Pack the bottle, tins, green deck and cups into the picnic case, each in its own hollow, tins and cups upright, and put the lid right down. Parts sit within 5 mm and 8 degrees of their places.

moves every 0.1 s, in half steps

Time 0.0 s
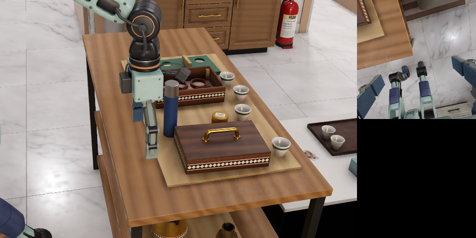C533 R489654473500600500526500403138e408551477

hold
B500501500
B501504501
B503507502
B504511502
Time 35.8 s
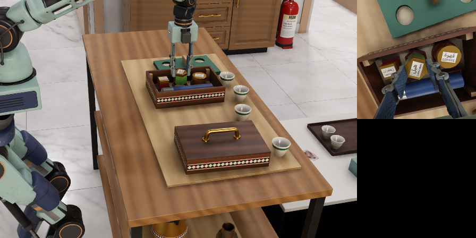C533 R513699651500600500596500527043e461595589

R500500500
hold
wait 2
R500504500
R500510500500500498500
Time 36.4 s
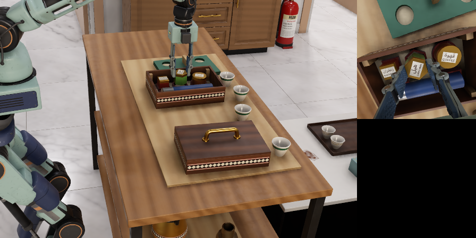C533 R513700651500600500596500527043e461595589

R500516500
R498518500
R500520500
R500518500
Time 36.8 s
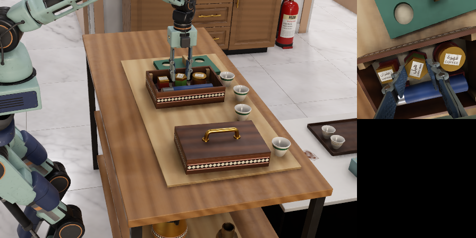C533 R513704651501600500596499527043e462596590

R500512500
hold
hold
R500502500500500500510
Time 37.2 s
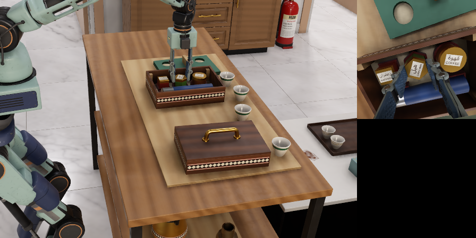C533 R513704651501600500596499527043e462597590

R500502500500500500508
hold
hold
hold
hold
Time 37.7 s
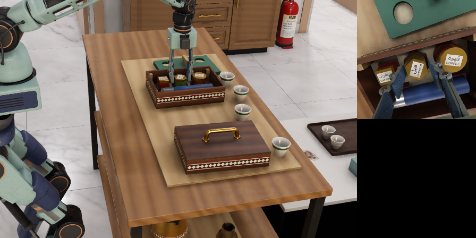C533 R513705651501600500596499527051e462597590

R500480502
R501458504502498502500
R504442518509498502500
R508442535515498505500
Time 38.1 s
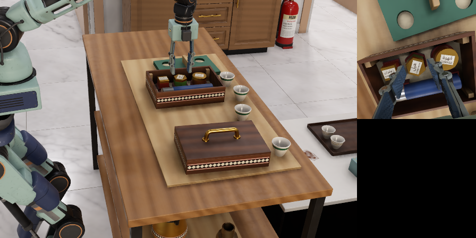C533 R514695654500600504596499528051e461594589

R512460563520498506500
R517484586522496507500
R518502600523494509500
R518512600523496509500
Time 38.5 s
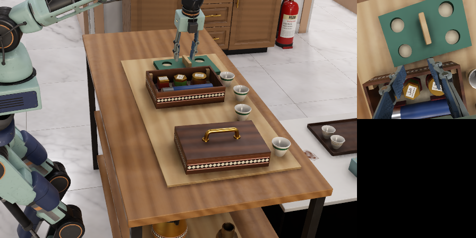C533 R517692672493598520595501531051e464602594

R518516600524496507500
R517516593524496505500
R512512573517498504500
R511508549511500502500
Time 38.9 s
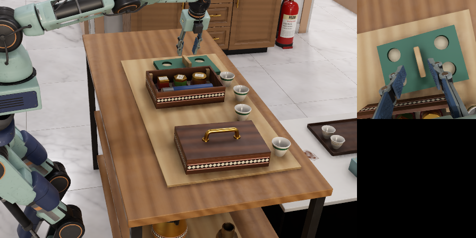C533 R520695690487594533594501533051e466617606

R506502527506500501500
R502500510504500499500
hold
hold
